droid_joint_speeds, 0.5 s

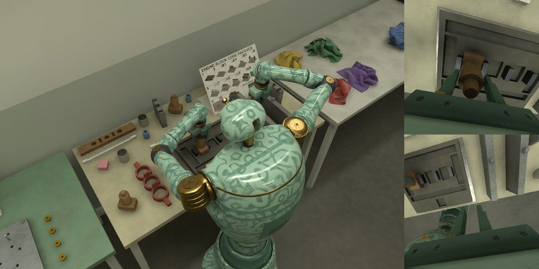R joints 106 76 -82 128 149 -128 99, 350 -328 1109, 0 1 -100, 0 -100 -1, 24. L joints 75 2 -78 79 107 -119 113, 462 -46 934, 0 0 -100, -1 -100 0, 56. Torso joints 348. Base. Camera -459 514 2221, 56 -34 -76, -57 -82 -4

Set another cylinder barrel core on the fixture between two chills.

[0.00, 0.00, 0.00, 0.00, 0.00, 0.00, 0.00, 0.78, 0.33, 0.34, 0.02, 0.42, 0.53, -0.20, 0.10, 0.20, 0.000, 0.000, 0.000, 0.000]
